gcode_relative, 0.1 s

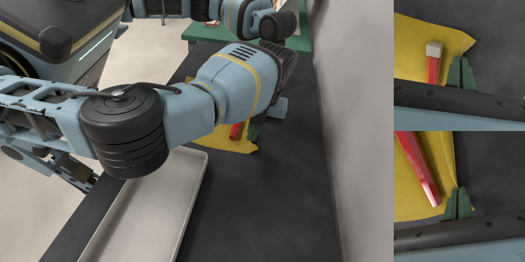R 601 -82 24, 0 0 -100, 99 -14 0, 2. L 628 111 25, 1 -1 -100, 99 -15 1, 2. Camera 522 -499 444, -11 69 -71, 98 17 1

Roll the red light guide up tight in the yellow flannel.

T1 G91 G1 X-7.2 Y1.2 Z12.5 A-0.6 B-3.6 C0.0 S0.2
T2 G91 G1 X-5.7 Y0.9 Z12.9 A-0.4 B-3.7 C0.3 S0.0
